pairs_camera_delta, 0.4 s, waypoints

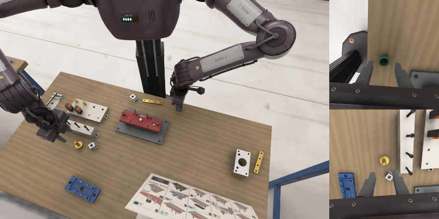R -404 105 782, 2 49 87, 30 -83 47, 36. L 73 -24 938, 2 49 87, -30 83 -46, 46. Base. Camera 857, -3 -49 -87

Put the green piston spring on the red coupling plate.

R: position x=+0 y=+0 z=+0 | L: position x=+2 y=+16 z=+29 rotation rx=-0.3 ry=+0.4 rz=-0.1 | base forward=+0 left=+0 turn_left=+0.0
